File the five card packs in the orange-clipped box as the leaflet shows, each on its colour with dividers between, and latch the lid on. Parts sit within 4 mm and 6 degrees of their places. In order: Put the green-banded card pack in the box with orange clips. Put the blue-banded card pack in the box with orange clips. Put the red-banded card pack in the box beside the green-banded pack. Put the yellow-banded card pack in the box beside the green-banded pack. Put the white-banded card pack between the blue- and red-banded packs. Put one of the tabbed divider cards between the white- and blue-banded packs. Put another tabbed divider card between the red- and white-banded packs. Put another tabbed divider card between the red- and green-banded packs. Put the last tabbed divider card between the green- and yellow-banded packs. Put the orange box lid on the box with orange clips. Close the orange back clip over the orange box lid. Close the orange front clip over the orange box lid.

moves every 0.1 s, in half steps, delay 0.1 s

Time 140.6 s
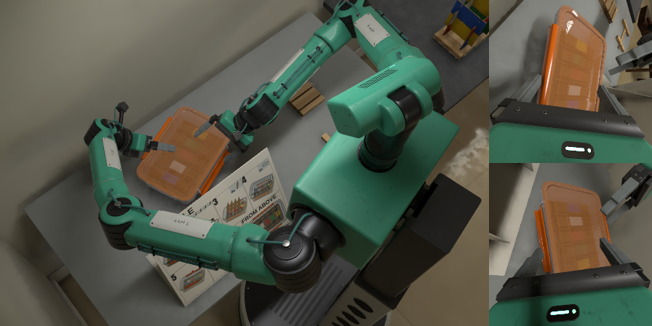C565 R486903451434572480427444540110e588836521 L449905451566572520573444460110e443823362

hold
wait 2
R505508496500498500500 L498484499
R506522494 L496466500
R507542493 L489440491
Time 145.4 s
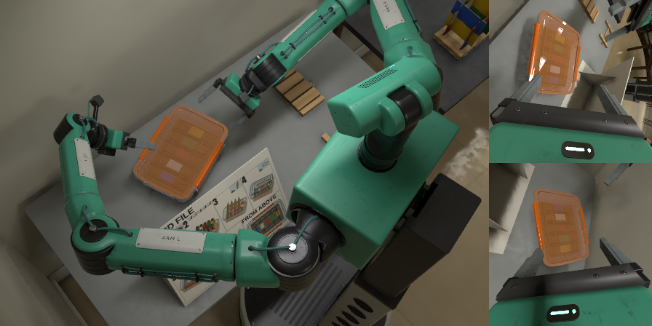C565 R489876466434572478427444539110e597811531 L439872437567572520573444460110e434802343

R503494502
R501498498
hold
hold
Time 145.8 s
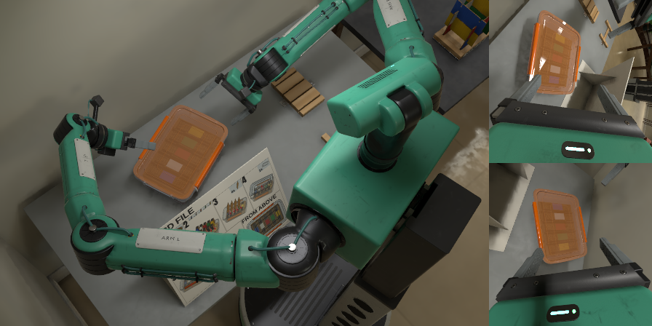C565 R490874467434572478426444539110e598808532 L439872437567572520573444460110e434802343

hold
hold
hold
hold
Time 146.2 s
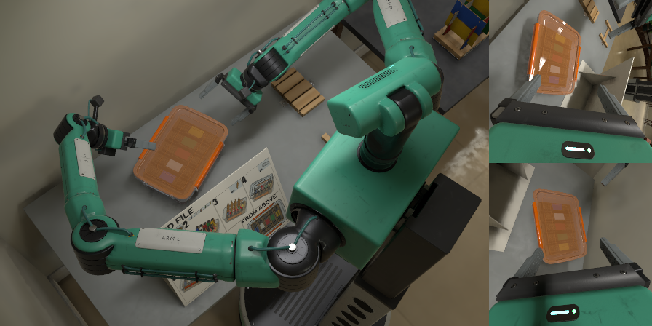C565 R490874467434572478426444539110e598808532 L439872437567572520573444460110e434802343

hold
